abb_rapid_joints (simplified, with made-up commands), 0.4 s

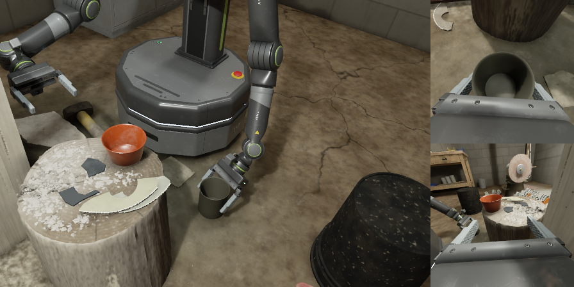R joints 20 6 61 89 -77 82, 544 -56 380, 17 97 -17, 99 -17 0, 110. L joints -4 16 33 -57 31 -130, 332 352 63, 65 -24 -72, -34 -94 1, 110. Torso joints 304. Camera 1027 672 989, -67 -32 -67, -52 85 11
T_ROB_R: MoveAbsJ [20.4,6.0,60.6,88.7,-76.9,82.2], v10, fine, tool0;
T_ROB_R: g_MoveTo 110.0;
T_ROB_L: MoveAbsJ [-4.1,15.9,32.7,-56.8,30.7,-129.7], v10, fine, tool0;
T_ROB_L: g_MoveTo 110.0;
Set_torso [303.8];

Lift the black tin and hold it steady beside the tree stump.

T_ROB_L: MoveAbsJ [-3.8,15.9,32.1,-56.4,30.9,-130.2], v10, fine, tool0;
T_ROB_L: g_MoveTo 103.0;
